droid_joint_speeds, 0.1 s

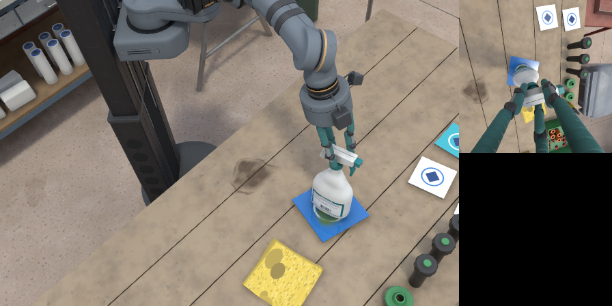R joints 14 42 49 54 -14 74 16, 542 -476 262, 22 -14 -97, 97 -7 23, 36. Torso joints 907. Base. Camera 403 -1088 1190, -10 56 -83, 99 2 -10

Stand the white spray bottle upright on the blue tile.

[-0.02, 0.02, 0.04, 0.01, 0.02, -0.06, 0.02, 0.86, 0.000, 0.000, 0.000, 0.00]
